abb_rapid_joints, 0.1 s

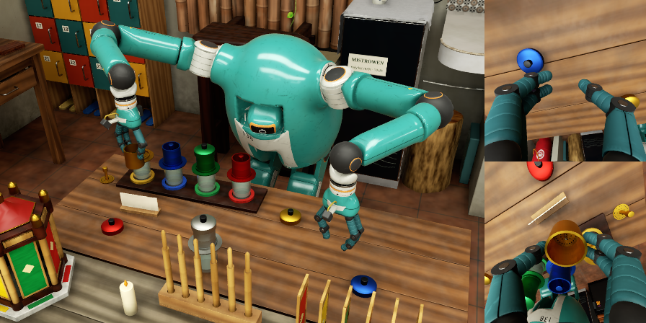R joints 127 85 -91 113 107 -84 161, 470 -255 940, 1 1 -100, -30 -95 -1, 48, tips 0 -33 145, 12 33 146, -12 32 146. L joints 96 93 -69 101 -81 84 -67, 498 387 878, 1 0 -100, -17 -99 0, 38, tips 0 28 146, 12 -27 146, -12 -27 147. Torso joints 385. Base. Camera 1443 648 1723, -74 -41 -54, -47 88 -2
T_ROB_R: MoveAbsJ [127.1,84.6,-91.0,113.2,107.1,-84.1,161.4], vmax, fine, tool0;
T_ROB_R: g_MoveTo 48.5;
T_ROB_R: Set_thumb [0.0,-32.9,145.3];
T_ROB_R: Set_index [11.5,33.1,146.4];
T_ROB_R: Set_middle [-11.5,32.3,146.3];
T_ROB_L: MoveAbsJ [96.0,92.5,-69.1,101.3,-81.2,84.4,-67.5], vmax, fine, tool0;
T_ROB_L: g_MoveTo 38.2;
T_ROB_L: Set_thumb [0.0,28.4,145.8];
T_ROB_L: Set_index [11.5,-26.7,146.4];
T_ROB_L: Set_middle [-11.5,-26.9,146.8];
Set_torso [385.5];
Set_base [0.0,0.0,0.0];

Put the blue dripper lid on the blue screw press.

T_ROB_R: MoveAbsJ [126.5,93.7,-90.0,122.5,107.3,-85.2,159.8], vmax, fine, tool0;
T_ROB_R: g_MoveTo 33.6;
T_ROB_R: Set_thumb [0.0,-19.3,142.2];
T_ROB_R: Set_index [11.5,22.1,144.4];
T_ROB_R: Set_middle [-11.5,22.3,144.4];
T_ROB_L: MoveAbsJ [92.5,93.2,-69.9,95.1,-82.0,81.6,-69.1], vmax, fine, tool0;
T_ROB_L: g_MoveTo 38.3;
T_ROB_L: Set_thumb [0.0,28.5,145.8];
T_ROB_L: Set_index [11.5,-26.8,146.3];
T_ROB_L: Set_middle [-11.5,-27.2,146.8];
